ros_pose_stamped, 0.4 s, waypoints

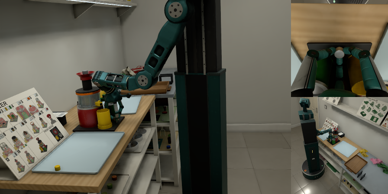R 62 -427 823, 0 1 -100, 98 -17 0, 21, tips 0 -20 152, 17 10 152, -14 8 152. Base. Camera 1205 510 1320, -81 -52 -26, -51 85 -9
pose: {position: {x: 0.0616, y: -0.4267, z: 0.8233}, orientation: {x: -0.766, y: -0.642, z: -0.002, w: 0.003}}
gripper: {position: 0.0208}
thumb: {thumb_x: 0.0000, thumb_y: -0.0202, thumb_z: 0.1516}
index: {index_x: 0.0168, index_y: 0.0097, index_z: 0.1516}
middle: {middle_x: -0.0143, middle_y: 0.0083, middle_z: 0.1522}
base: {forward: 0.0000, left: 0.0000, turn_left: 0.000}

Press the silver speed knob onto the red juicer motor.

pose: {position: {x: 0.0620, y: -0.4255, z: 0.8191}, orientation: {x: -0.766, y: -0.643, z: -0.002, w: 0.003}}
gripper: {position: 0.0057}
thumb: {thumb_x: 0.0010, thumb_y: -0.0041, thumb_z: 0.1436}
index: {index_x: -0.0012, index_y: -0.0053, index_z: 0.1396}
middle: {middle_x: 0.0038, middle_y: -0.0018, middle_z: 0.1411}
base: {forward: -0.0001, left: 0.0000, turn_left: 0.001}
